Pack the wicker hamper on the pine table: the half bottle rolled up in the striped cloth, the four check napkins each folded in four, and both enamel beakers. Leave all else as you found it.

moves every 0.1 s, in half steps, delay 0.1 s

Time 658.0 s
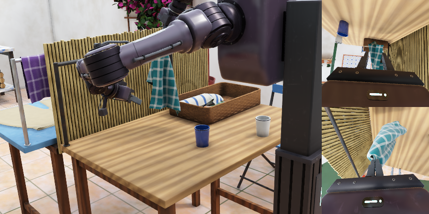C517 R496544627454587519560546435002e599469631 L470593584551553568420500560040e465536468

hold
hold
hold
hold
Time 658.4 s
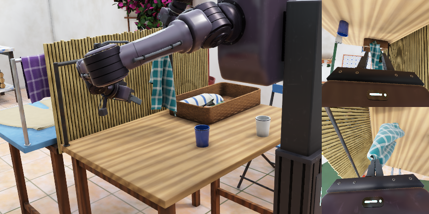C517 R496544627454587519560546435002e599469631 L470593584551553568420500560040e465536468

hold
hold
hold
hold
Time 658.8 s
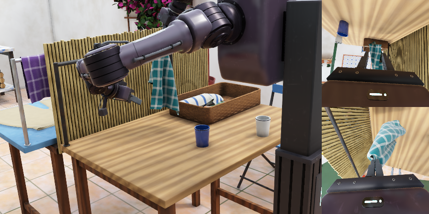C517 R496544627454587519560546435002e599469631 L470593584551553568420500560040e465536468

hold
hold
hold
hold
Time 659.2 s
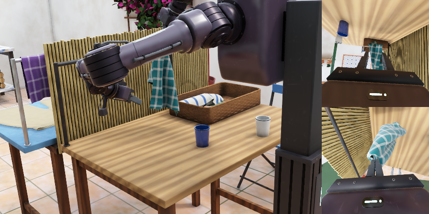C517 R496544627454587519560546435002e599469631 L470593584551553568420500560040e465536468

hold
hold
hold
hold
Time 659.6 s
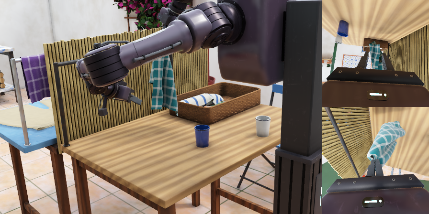C517 R496544627454587519560546435002e599469631 L470593584551553568420500560040e465536468

hold
hold
hold
hold
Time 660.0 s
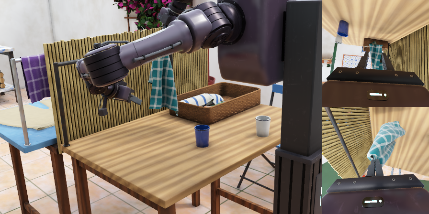C517 R496544627454587519560546435002e599469631 L470593584551553568420500560040e465536468

hold
hold
hold
hold
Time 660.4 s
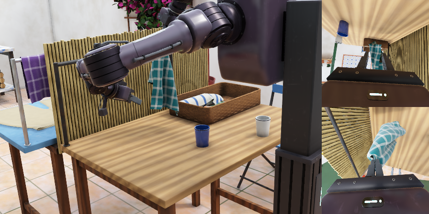C517 R496544627454587519560546435002e599469631 L470593584551553568420500560040e465536468

hold
hold
hold
hold
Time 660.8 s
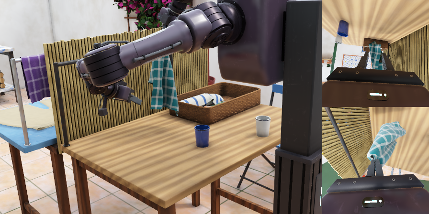C517 R496544627454587519560546435002e599469631 L470593584551553568420500560040e465536468

hold
hold
hold
hold
R503498497498496500500
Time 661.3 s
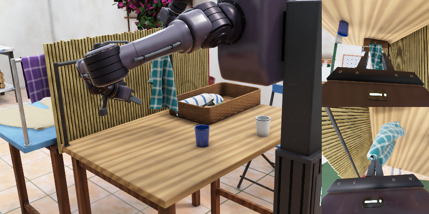C517 R496544627454587519560546435002e599469631 L470593584551553568420500560040e465536468

R503498497496492501500
R501498498492488502500
R502496500488482501500
R504496499486480502500
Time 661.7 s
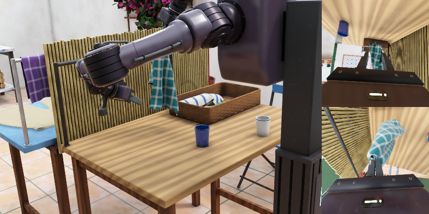C517 R496544627452587511565544438002e601470633 L470593584551553568420500560040e465536468

R503498497486480502500
R503496495486480502500
R503494495486480502500
R505496497488480501500
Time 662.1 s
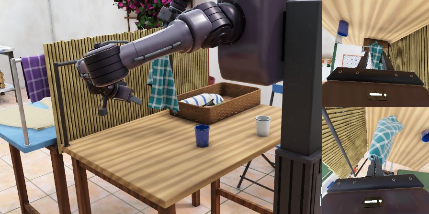C517 R496543627451587494574538444002e606474636 L470593584551553568420500560040e465536468

R503496497488478501500
R503496497486478502500
R503496497486480502500
R505496497486480502500
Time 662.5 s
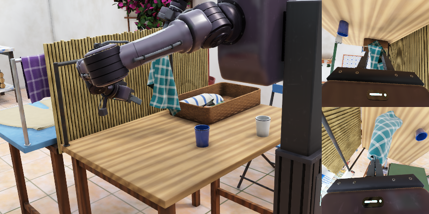C517 R497543627452585477582533453002e607478639 L470593584551553568420500560040e465536468

R505496497485480500500
R505494497487480499500e487502499
R505494497488480501500
R503494497486480502500
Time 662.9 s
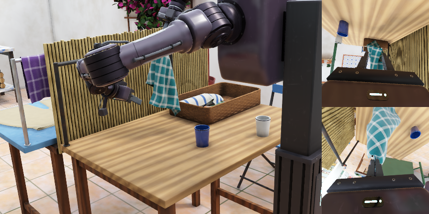C517 R498542627457582462588529463002e606480640 L470593584551553568420500560040e465536468

R505496497486480502500
R505496497488480501500
R506496499488482501500
R503496497490484501500
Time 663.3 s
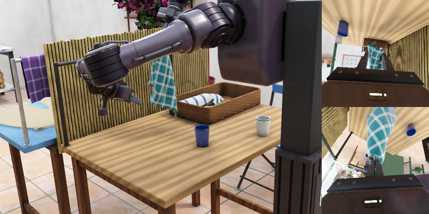C517 R498541626463577447593527474002e604481641 L470593584551553568420500560040e465536468

R503496497494488500500
hold
hold
hold
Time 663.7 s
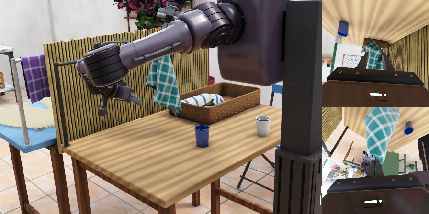C517 R499541626467574442594526480002e601482640 L470593584551553568420500560040e465536468

hold
hold
hold
hold
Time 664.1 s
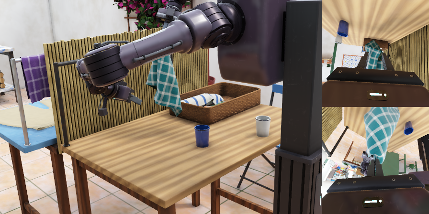C517 R499541626467574442594526480002e601482640 L470593584551553568420500560040e465536468

hold
hold
hold
hold
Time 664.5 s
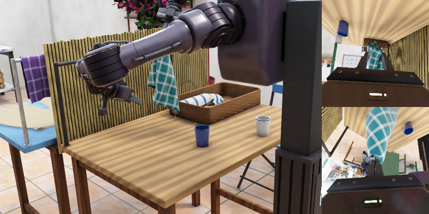C517 R499541626467574442594526480002e601482640 L470593584551553568420500560040e465536468

hold
hold
hold
hold
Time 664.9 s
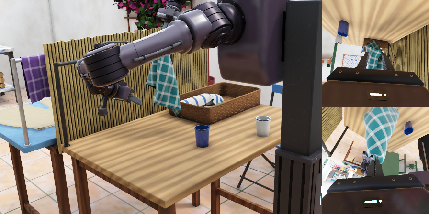C517 R499541626467574442594526480002e601482640 L470593584551553568420500560040e465536468

hold
hold
hold
hold
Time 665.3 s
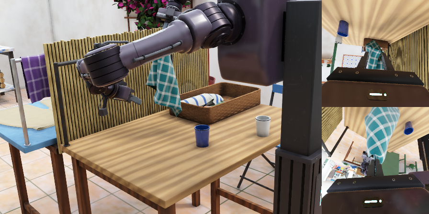C517 R499541626467574442594526480002e601482640 L470593584551553568420500560040e465536468

hold
hold
hold
hold
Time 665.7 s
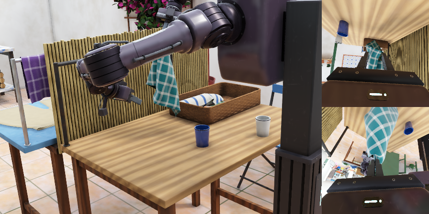C517 R499541626467574442594526480002e601482640 L470593584551553568420500560040e465536468

hold
R501498498502502501500
R501498498507504502500
R501498498511508501500
R500496498515510502500
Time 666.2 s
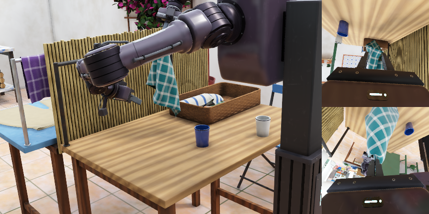C517 R499541626465575444594527479002e602482640 L470593584551553568420500560040e465536468

R500496498517512502500
R500496498519512501500
R500498498519512503500
R500498498517512504500
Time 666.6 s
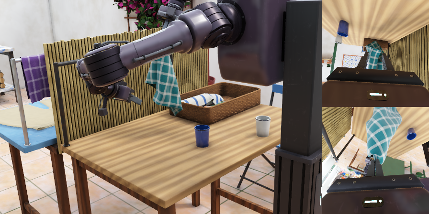C517 R498540626460581457591531474002e605479639 L470593584551553568420500560040e465536468

R502496500517512502500
R502496500517512502500
R500496498517512502500
R500496498519512501500
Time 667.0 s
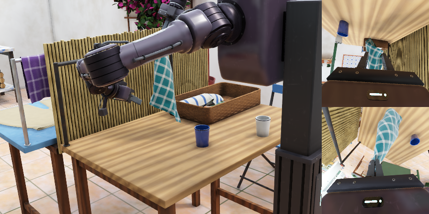C517 R498540627455585472588537470002e607476638 L470593584551553568420500560040e465536468

R501494498519510503500e502478485
R502494500517510504500
R502496500517512502500
R500496500517512502500
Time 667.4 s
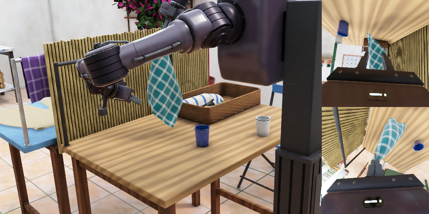C517 R498539627452587488585543468002e608472635 L470593584551553568420500560040e465536468

R500496500513508503500
R501496498509506502500
hold
hold
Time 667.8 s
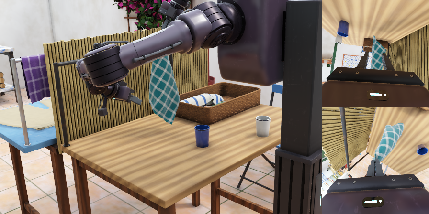C517 R498538627450587501582547467002e608469633 L470593584551553568420500560040e465536468

R502500500
hold
hold
hold
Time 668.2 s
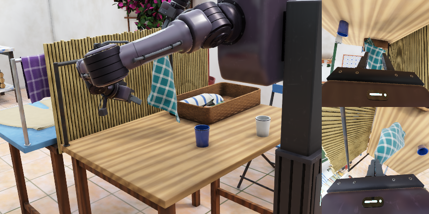C517 R498538627450587501582547467002e608469633 L470593584551553568420500560040e465536468

hold
hold
hold
hold
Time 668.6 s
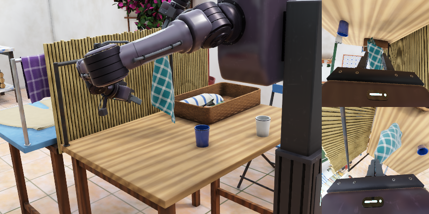C517 R498538627450587501582547467002e608469633 L470593584551553568420500560040e465536468

hold
hold
hold
hold
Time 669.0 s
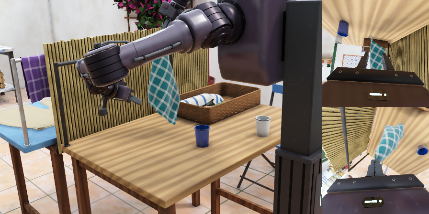C517 R498538627450587501582547467002e608469633 L470593584551553568420500560040e465536468

hold
hold
hold
hold
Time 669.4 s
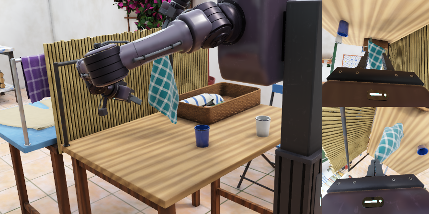C517 R498538627450587501582547467002e608469633 L470593584551553568420500560040e465536468

hold
hold
hold
hold
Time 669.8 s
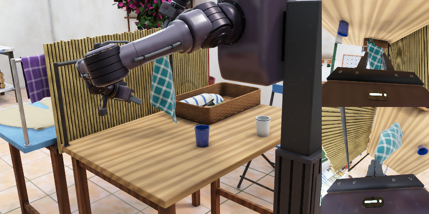C517 R498538627450587501582547467002e608469633 L470593584551553568420500560040e465536468

hold
hold
hold
hold
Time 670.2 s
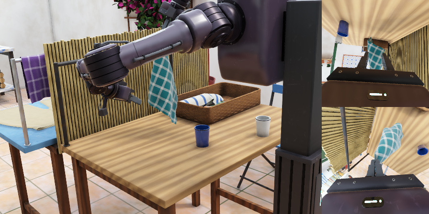C517 R498538627450587501582547467002e608469633 L470593584551553568420500560040e465536468

hold
hold
hold
hold
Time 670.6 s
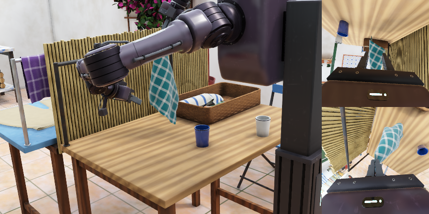C517 R498538627450587501582547467002e608469633 L470593584551553568420500560040e465536468

hold
hold
hold
hold
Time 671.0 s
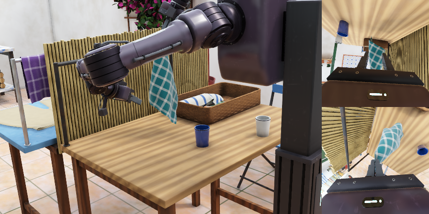C517 R498538627450587501582547467002e608469633 L470593584551553568420500560040e465536468

hold
hold
hold
hold
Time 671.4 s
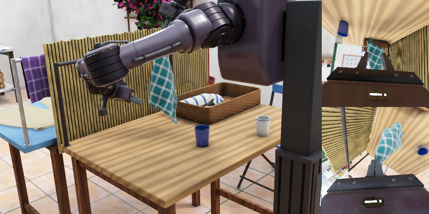C517 R498538627450587501582547467002e608469633 L470593584551553568420500560040e465536468

hold
hold
hold
hold
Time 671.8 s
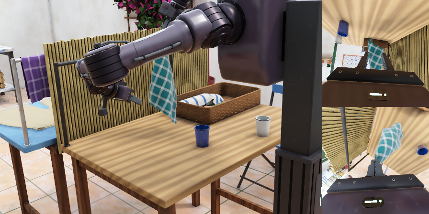C517 R498538627450587501582547467002e608469633 L470593584551553568420500560040e465536468

hold
hold
hold
hold
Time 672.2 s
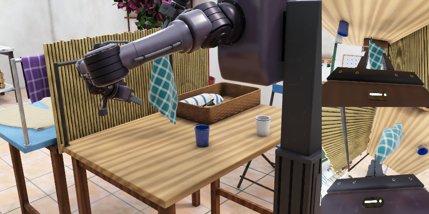C517 R498538627450587501582547467002e608469633 L470593584551553568420500560040e465536468

hold
hold
hold
hold
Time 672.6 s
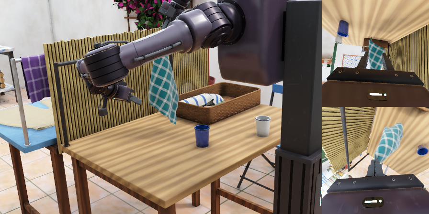C517 R498538627450587501582547467002e608469633 L470593584551553568420500560040e465536468

hold
hold
hold
hold
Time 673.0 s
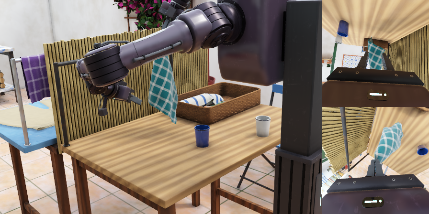C517 R498538627450587501582547467002e608469633 L470593584551553568420500560040e465536468

hold
hold
hold
hold
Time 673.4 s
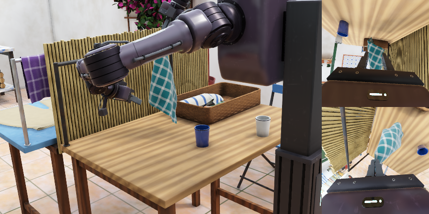C517 R498538627450587501582547467002e608469633 L470593584551553568420500560040e465536468

hold
hold
hold
hold
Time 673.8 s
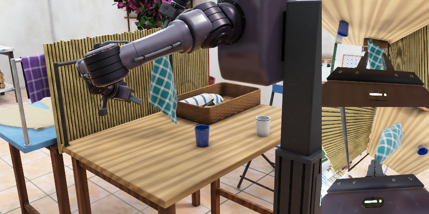C517 R498538627450587501582547467002e608469633 L470593584551553568420500560040e465536468

hold
hold
hold
hold
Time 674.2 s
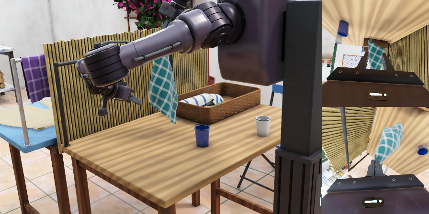C517 R498538627450587501582547467002e608469633 L470593584551553568420500560040e465536468

hold
hold
R501490496 L506500500503500497500
R499480494 L511500503509500494500
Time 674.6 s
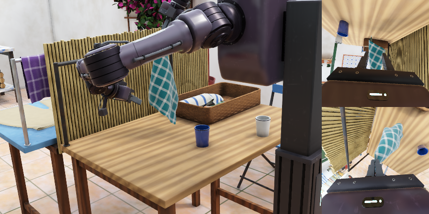C517 R498538627450587501582547467002e608469633 L470593584551553568420500560040e465536468

R496470493 L516500506514498490500
R494462491 L521500509519496487500
R496456491 L525502510521496486500
R496454493 L525502510521498486500
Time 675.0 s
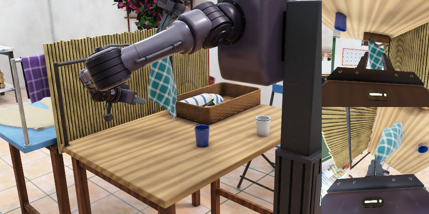C517 R496531626450587501582547467002e607467631 L474594586554540574419500559040e466538467

R494456491e493480479 L526500512521498486500
R494456491 L524500512521496486500
R496456491 L523500510521496486500
R496456491 L525502508523498484500
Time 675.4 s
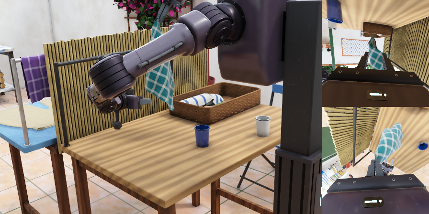C517 R495521624450587501582547467002e606464627 L479594589556522580418499557040e468543466

R494456491 L525502510523498484500
R494456493 L523500510521496486500
R494456491 L523500509521496486500
R496456491 L525500508521496486500
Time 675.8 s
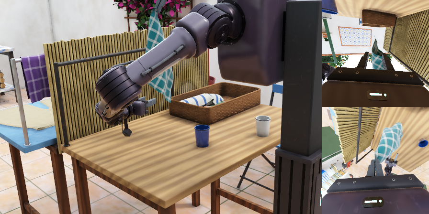C517 R493511623450587501582547467002e605461623 L484594591555501583417499555040e471550467

R496456491 L525500508521496486500
R494456491 L523500509521498486500
R494458491 L523502509521498486500
R494460493 L523500509521498486500
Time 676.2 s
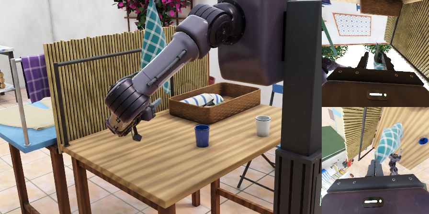C517 R492502621450587501582547467002e603458619 L489595593553482583416499554040e476560470

R497468495 L518500506515498488500
R499478494e493490479 L511500503511498493500
R501488496e496492485 L506500500505498497500
Re497498497
